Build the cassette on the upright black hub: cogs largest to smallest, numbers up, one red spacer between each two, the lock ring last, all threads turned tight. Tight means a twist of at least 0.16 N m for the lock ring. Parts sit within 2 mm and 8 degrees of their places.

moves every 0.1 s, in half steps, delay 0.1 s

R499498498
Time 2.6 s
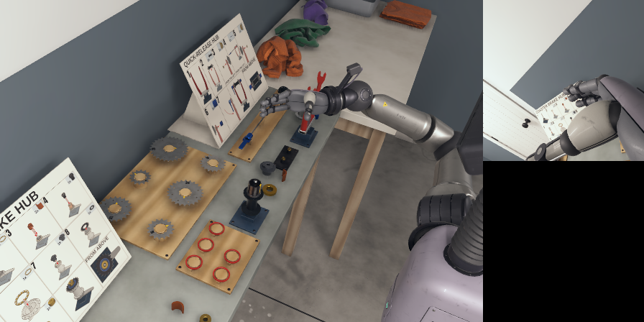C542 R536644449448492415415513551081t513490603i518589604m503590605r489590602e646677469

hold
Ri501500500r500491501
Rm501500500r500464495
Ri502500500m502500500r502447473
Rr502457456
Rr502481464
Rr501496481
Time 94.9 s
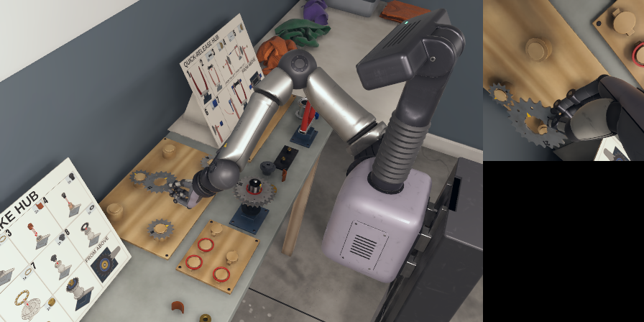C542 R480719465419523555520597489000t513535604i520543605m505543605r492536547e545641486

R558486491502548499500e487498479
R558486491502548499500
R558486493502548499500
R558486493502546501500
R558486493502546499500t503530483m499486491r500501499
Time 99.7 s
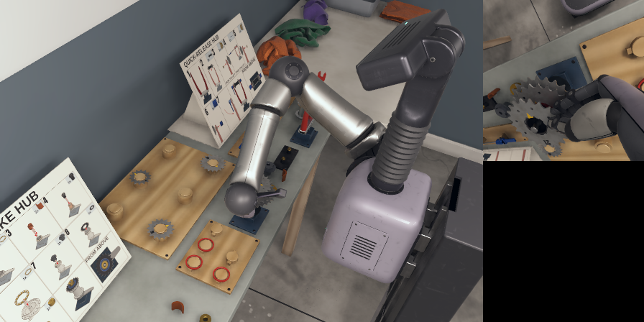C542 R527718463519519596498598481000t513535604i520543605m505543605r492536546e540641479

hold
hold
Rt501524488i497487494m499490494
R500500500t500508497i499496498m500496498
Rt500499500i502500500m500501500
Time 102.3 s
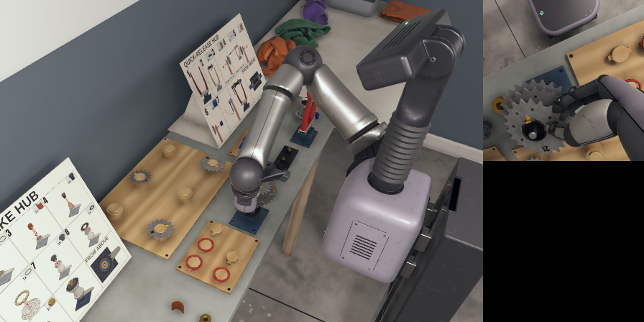C542 R528719463517548586492588453008t513529604i520549605m505550605r492537546e552642495

R499500490455500509500
R498500488454500508500i500501500r500500501
R498500488454500508500r500499502
R499500490455500509500e559538551
R498504494457500509500
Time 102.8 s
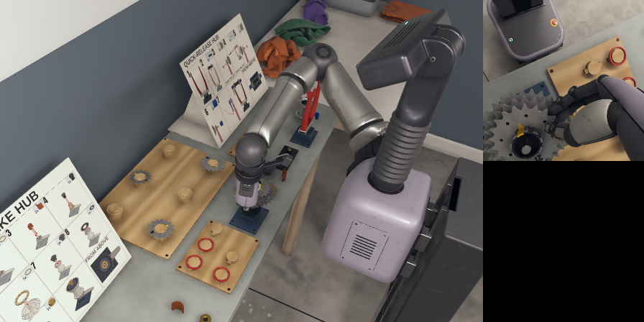C542 R527720461513575565487566426008t513529604i520550605m505549605r492536548e565647507

R501506496466500506500r500499503
R501506496478500504500m500501500r500499504
R498500488490500501500r500499505
R496492480r500499504
R494480475r500499503
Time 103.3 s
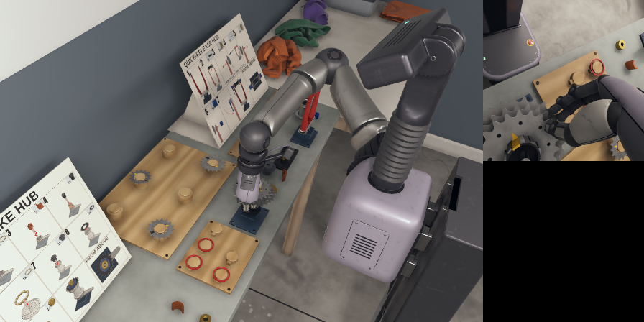C542 R527721459510587549485550415008t513529604i520550605m505550605r492534553e570651511

R496470472500500500500
R496474478r500500501
R498484488
hold
hold
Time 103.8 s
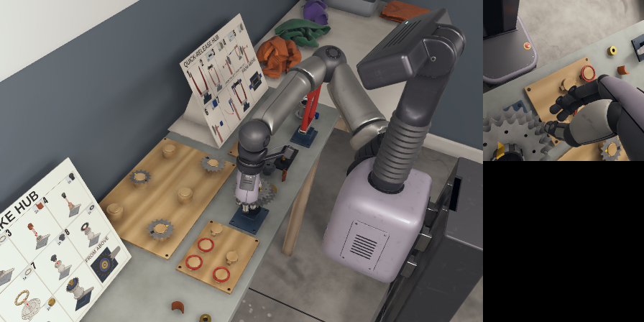C542 R526717455510587549485550415009t513529604i520550605m505550605r492534555e569649509

hold
R492482488t500496500i500504500m500504500
R481472479498498501500t500487500i500513500m500512500
R461486468492492502500t500480500i500520500m500519500
R446514466482482503500t500481500i500518500m500518500e461528489
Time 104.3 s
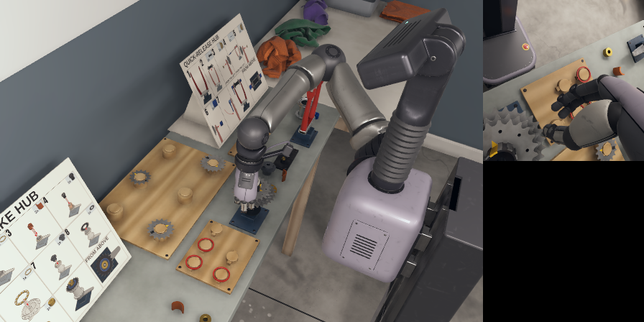C542 R523714453509587548486548414031t513518605i520561606m505561605r492534555e566647507

R441540470474474504500t500488500
R445550477470470503500
R451552482467468502500
R455550482467466502500
R456550484466466500500
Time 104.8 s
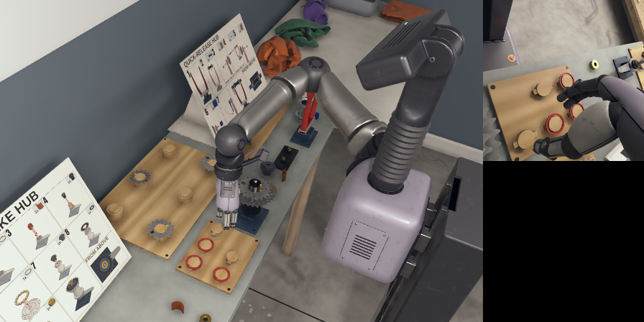C542 R511724447500596528505528404054t513506605i520572606m505572605r492534555e559659507

R456552484468466497500
R456556484467468495500
R458560486469470495500
R467556487474474495500
R476550490480480498500e475556478
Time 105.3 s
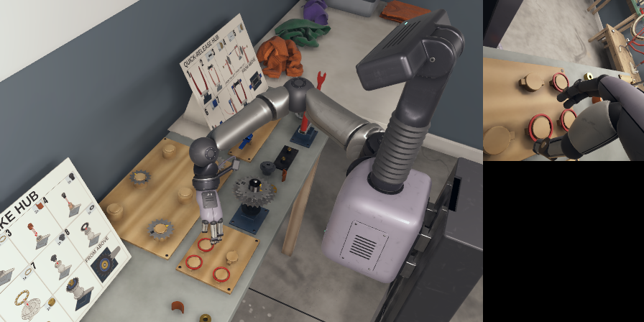C542 R502736444499600505528505404054t513506605i520572606m505572605r492534555e552673504

R486540494489488499500e485540486
R493532496496494499500e493528492
R497520497
hold
hold
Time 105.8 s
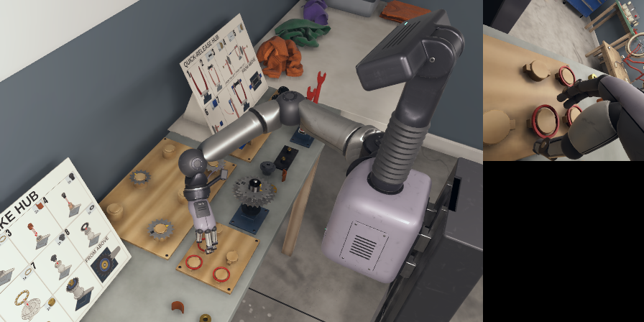C542 R500742443500600499533500406054t513506605i520572606m505572605r492534555e550679501

hold
R502506499
R504512499
R504516499
R502514499
R501510498
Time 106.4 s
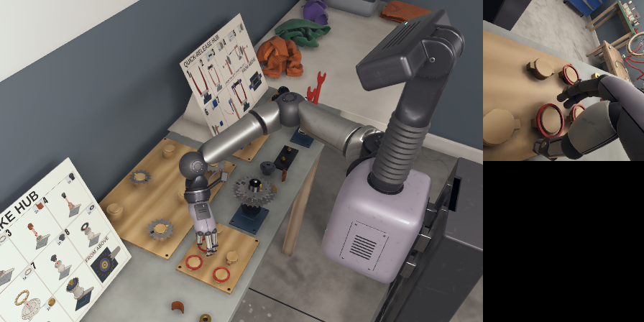C542 R500745443500600500533500406054t513506605i520572606m505572605r492534555e550680501

R501506498
hold
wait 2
Rt500509500i500492500m500492500
Rt500503500i500499500m500499500
Rt500507500i500497500m500497500r500500499
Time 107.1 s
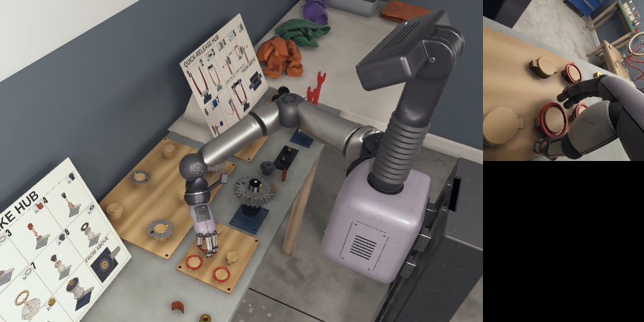C542 R501746443500600500533500406046t513510605i520568606m505569605r492534555e550680501

Ri500495500m500495500r500500501
Ri500495500m500495500r500500501
Rt500504500i500495500m500495500
Ri500499500m500499500r500500499
Rt500508499i500497499m500498499r500500498
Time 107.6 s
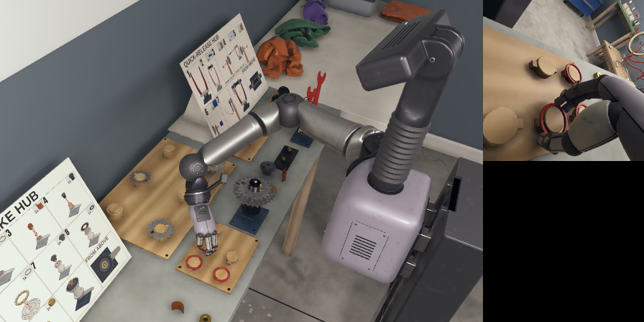C542 R501746443500600500533500406038t513514605i520564606m505565605r492534556e550680501

Rt501512498i500495499m500496499r500500497
hold
Rt501512498i499493499m500493499r500500498
Rr500500498
Rr500500498
Rt501511498r500500498
Rt501510498i499494499r500500498
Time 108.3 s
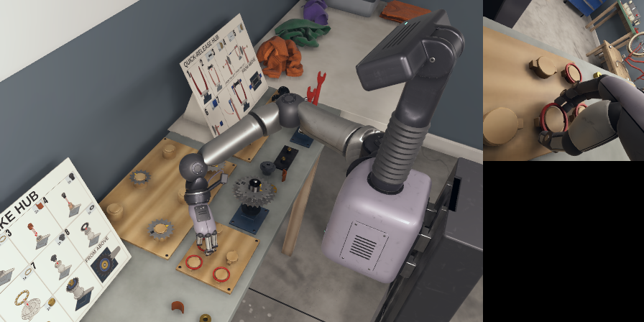C542 R501746443500600500533500406036t513515605i520563605m506564605r492534551e550680501

Rm500495498r500500498
R499488498t501510499i500495500m500495499r500500498
R499468498r500501498
R499436498t500511498i500495499
R501404498t500510498
R501380498t500509499i499496499m500496499r500501499e509446510
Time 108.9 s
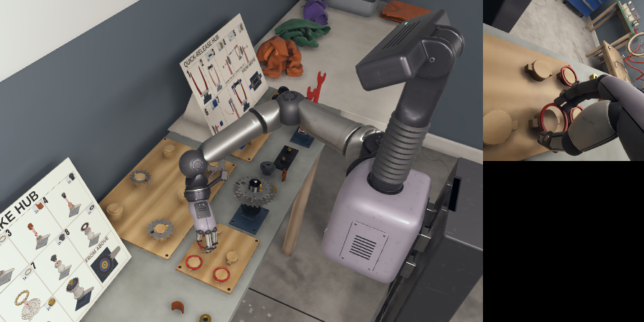C542 R500739443500600500533500406036t513515605i520563605m506564605r492535548e550675502

R501368498t501508499e508442506
R504366501t501509499e507446504
R508368506m499495499r500501500e514444506
R525380522e530448516
R547406544e554462532
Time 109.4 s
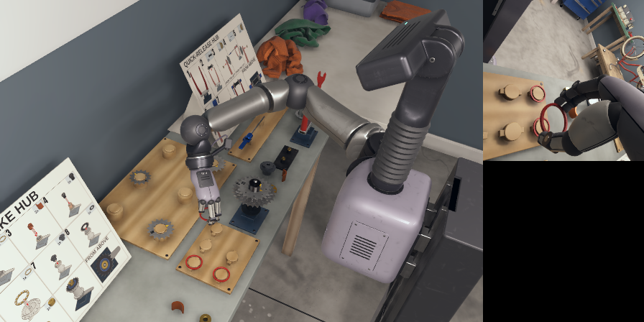C542 R501712444500600500533500406036t513515605i520563605m505564605r492536547e554663504

R571436568e579480547
R586468585e598498554
R593488593e610506552
R595500593e614512545
R587516587e607518535
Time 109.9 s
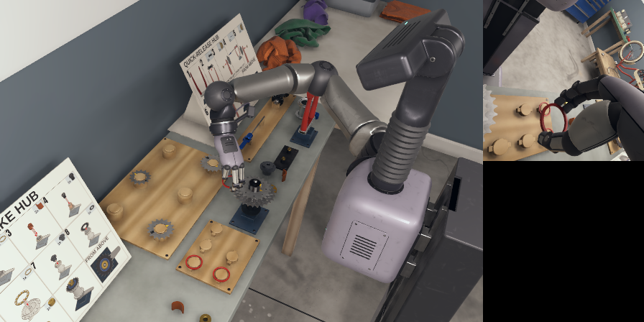C542 R517701460499600500533500406036t513515605i520563605m505564605r492536547e575662515

R574540574e595526525
R553558551501498498500e565530516
R529566527
R511558507
R502546499
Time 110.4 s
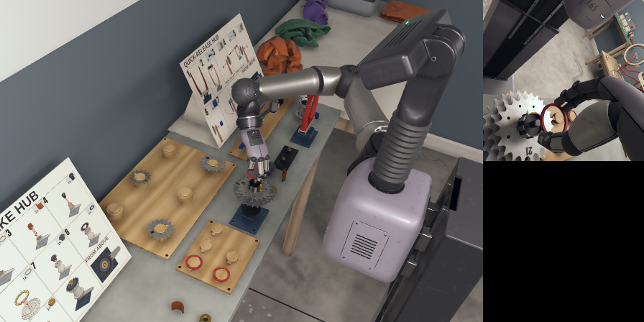C542 R530711472500600500534500406036t513515605i520563605m505564605r492536547e588667518

R499528498
R499514498
R499504498
hold
hold
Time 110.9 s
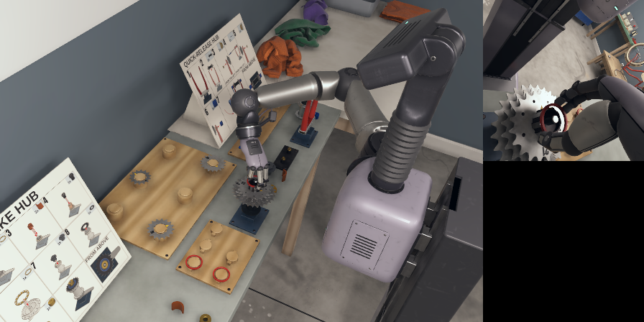C542 R530716472500600500534500406036t513515605i520563605m505564605r492536547e588668518

R501500498
hold
R502502499
R502500499
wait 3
R499500496
R501502496
hold
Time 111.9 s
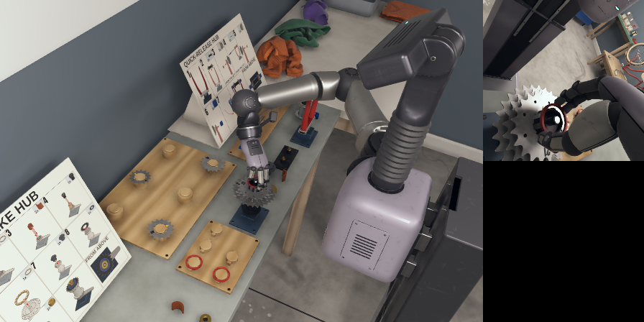C542 R530716472500600500534500406036t513515605i520563605m505564605r492536547e588668518

R501504498
R499504498
R499506498
R499506498
R499508498t500510498m501495498
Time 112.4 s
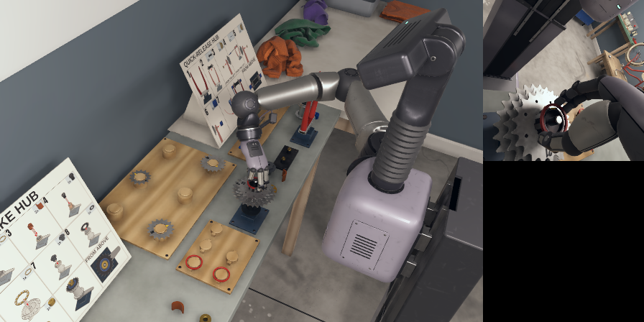C542 R530717472500600500534500406036t513515605i520563605m505564605r492536547e588669518

R501510498
R501510498
R499508498t500511498i499495499
R499506498t500512498m500494499
Rt501513498
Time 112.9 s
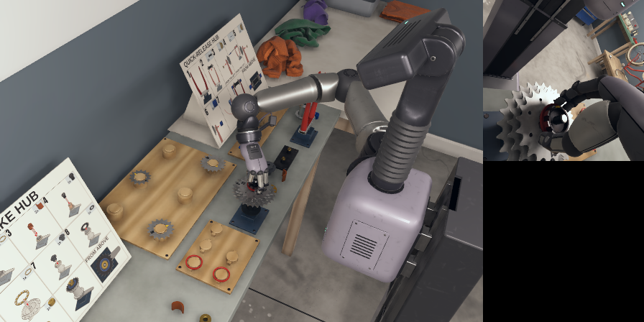C542 R530720472500600500534500406036t512515604i519563605m506564605r492536547e588669518

hold
hold
Rt501509499i500496500m500495499
Rt500503500i500499500m500498500
R501496498t500499500i500501500m500501500
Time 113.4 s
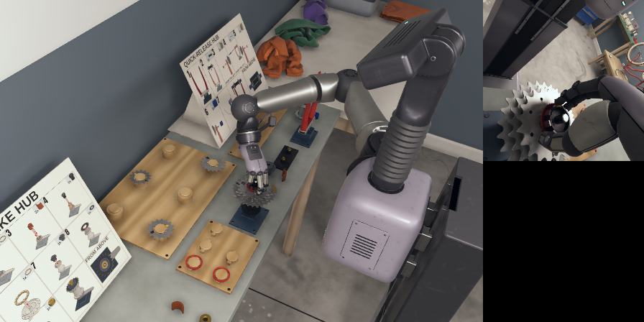C542 R530720472500600500534500406037t512515605i520563605m506564605r492536547e588669518

R501494498t500498500i500502500m500502500
R499492498t500497500i500503500m500503500
R499490498t500496500i500504500m500504500
R499486498t500494500i500506500m500505500r500499504
R499478498
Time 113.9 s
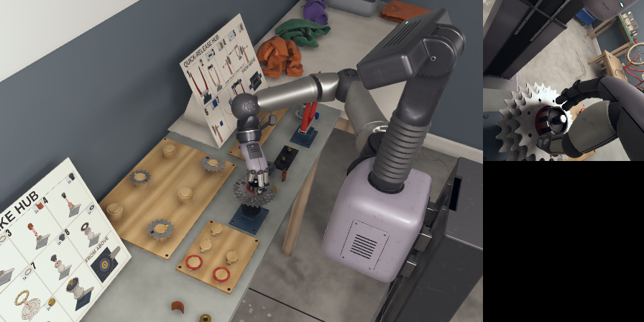C542 R530718472500600500534500406047t512510605i520568605m506569605r492536548e588669518

R501468498t501497500r500499504
R501462498t501499500r500499504
R501468498m499501500r500499504
Rr500499503
hold
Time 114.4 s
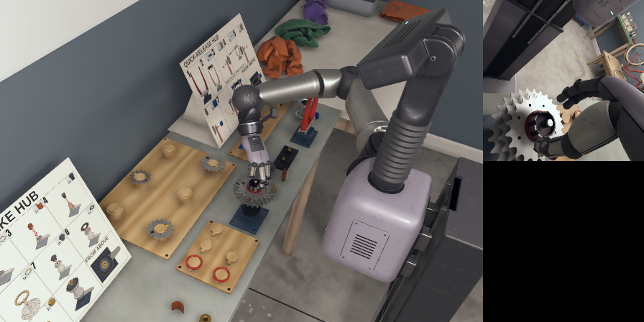C542 R530712472500600500534500406052t513507605i520571605m505572605r492534555e588667518

hold
hold
R492484509507502502500t500508500i500492500m500492500
R482472522514504506500t500512500i500488500m500488500
R463470545526504511500t500511500i500488500m500488500
R450480561535506512500t500509500i500495500m500495500
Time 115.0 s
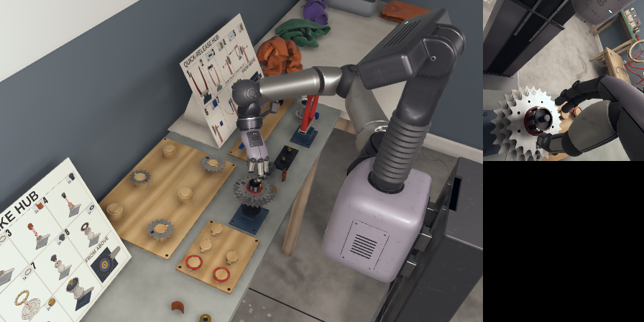C542 R528709476497600507532507406032t513516605i520561605m505561605r492534555e588665518

R442494572541508513500t500503500i500496500m500496500e475486495
R441506574544508514500t500503500e471492494
R446522569546508513500t500505499i500496499m500496499
R448534564546506513500t500502500i500499500m500499500
R453550558546508513500
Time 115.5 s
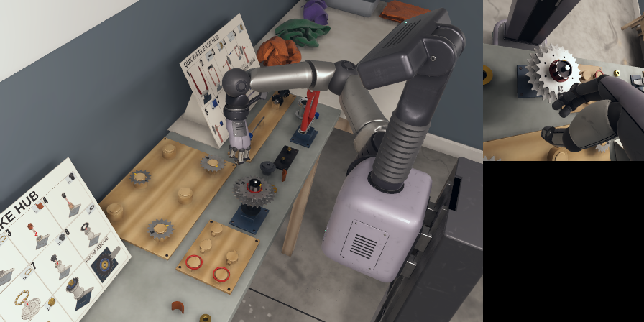C542 R515711493490592538525539412021t513523604i520556605m505556605r492534555e581662517

R456562555546508513500
R459576550545508511500
R463582545543506512500
R471580534535504510500e471526494
R480570523525504507500
